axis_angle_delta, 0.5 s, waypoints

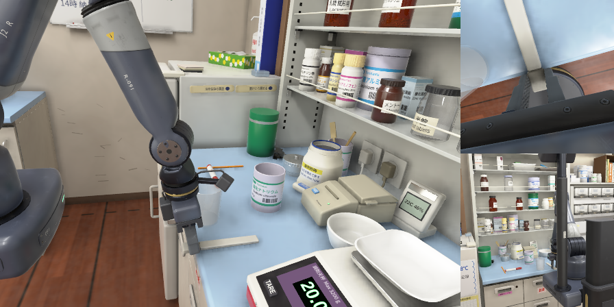R 439 -55 16, 17 -1 -98, 0 -100 0, 26. Camera 355 -556 425, 27 89 -38, 96 -26 6

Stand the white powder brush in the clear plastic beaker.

position: 0.1 -0.1 1.9; rotation: -0.61 0.40 0.69 0.7; gripper: 0.0
